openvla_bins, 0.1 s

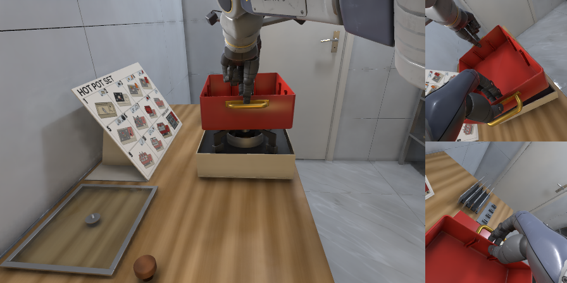R 97 -214 815, 5 90 44, 7 -44 90, 3, tips 15 37 125, 24 54 126, 7 55 125, -10 43 56, -22 42 51. L 78 -98 580, 5 90 43, -6 44 -90, 3, tips 14 -38 124, 23 -55 126, 5 -55 125, -10 -43 56, -22 -41 51. Base. Camera 399, -5 -90 -43

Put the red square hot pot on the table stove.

130 132 131 128 130 128 0 128 128 128 128 128 128 128 128 128 128 128 128 128 128 128 128 132 131 129 129 129 0 128 128 128 128 128 128 128 128 128 128 128 128 128 128 128 128 128 128
